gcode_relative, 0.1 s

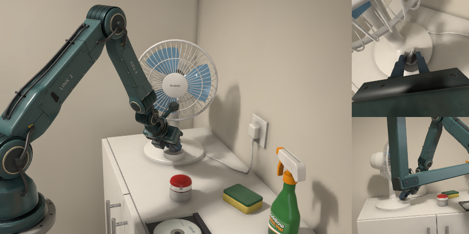R 588 -84 856, 71 -4 -71, -6 -100 0, 30. Camera -497 -619 1426, 84 41 -36, 45 -89 3

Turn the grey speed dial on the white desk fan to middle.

G91 G1 X0.0 Y0.0 Z0.0 A0.0 B0.0 C0.0 S18.1
